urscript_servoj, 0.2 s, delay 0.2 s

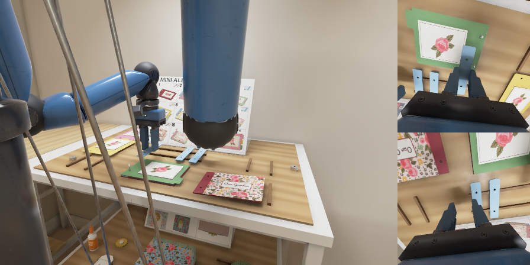R joints -16 7 103 0 -109 17, 456 -106 69, 0 0 -100, 1 100 0, 38. L joints -27 -1 112 0 -110 26, 384 63 67, 0 0 -100, 1 100 0, 25. Torso joints 714. Base. Camera -222 -291 316, 92 29 -28, 30 -95 1
servoj([-0.2843, 0.1176, 1.7902, -0.0026, -1.9062, 0.2909]) # right
rq_move(152) # right
servoj([-0.4648, -0.0210, 1.9472, 0.0037, -1.9267, 0.4604]) # left
rq_move(188) # left
set_torso([0.714])
set_base([0.000, 0.000, 0.0000])

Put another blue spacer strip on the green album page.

servoj([-0.4627, -0.1488, 2.0526, 0.0035, -1.9050, 0.4582]) # left
rq_move(255) # left
